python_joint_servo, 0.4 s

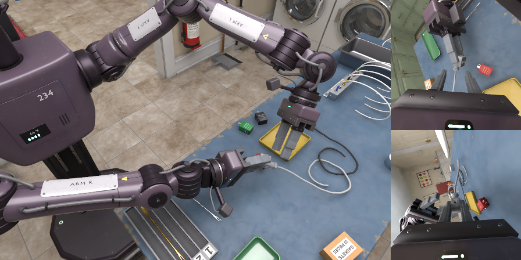R joints 95 -11 -110 59 3 2 -154, 584 363 103, 33 92 -22, -25 -14 -96, 20. L joints -38 137 8 64 -8 76 17, 601 409 132, 17 -57 -80, -68 52 -52, 46. Torso joints 575. Camera 757 0 642, -51 43 -75, 66 75 -2
right.servo_j([1.663, -0.199, -1.916, 1.029, 0.056, 0.033, -2.696])
right.gripper.move(0.020)
left.servo_j([-0.660, 2.384, 0.141, 1.120, -0.148, 1.334, 0.297])
left.gripper.move(0.046)
torso.move(0.575)

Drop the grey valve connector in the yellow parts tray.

right.servo_j([1.662, -0.199, -1.916, 1.030, 0.057, 0.033, -2.697])
right.gripper.move(0.000)
left.servo_j([-0.680, 2.390, 0.146, 1.098, -0.117, 1.350, 0.263])
